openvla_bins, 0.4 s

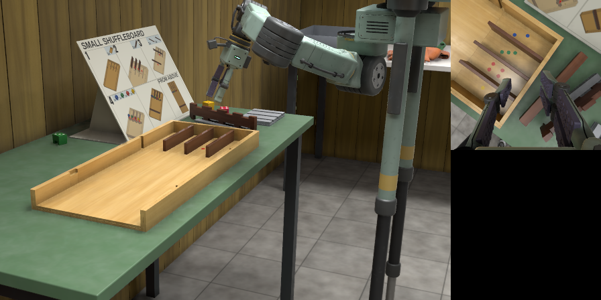R -23 -159 1855, -39 90 19, -21 -29 93, 46. Base. Camera 543, 1 -95 -30

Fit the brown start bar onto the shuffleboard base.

126 111 148 127 182 144 99 128 128 128
